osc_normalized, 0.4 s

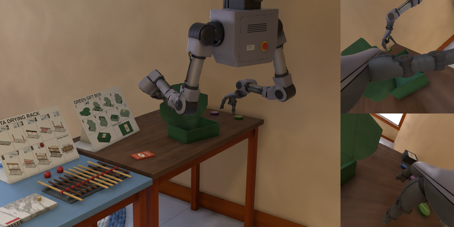R 431 -301 909, 14 17 -97, 99 2 15, 92, tips 15 -8 124, 25 97 127, 5 101 126, -11 40 66, -27 37 60. L 380 160 982, -6 -21 -98, -6 98 -21, 93, tips 115 2 63, 26 -106 124, 5 -106 126, -16 -107 122, -39 -101 104. Base. Camera -1662 1582 1707, 79 -55 -28, -57 -82 0

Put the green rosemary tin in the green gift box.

[0.135, -0.305, -0.056, -0.045, 0.091, -0.445, -0.93, 0.000, 0.000, 0.000, 0.000, 0.000, 0.000, 0.000, 0.000, 0.000, 0.000, 0.000, 0.000, 0.000, 0.000, 0.000, 0.000, 0.000, 0.000, 0.000, 0.000, 0.000, -0.93, 0.000, 0.000, 0.000, 0.000, 0.000, 0.000, 0.000, 0.000, 0.000, 0.000, 0.000, 0.000, 0.000, 0.000, 0.000, 0.000, 0.000, 0.000]
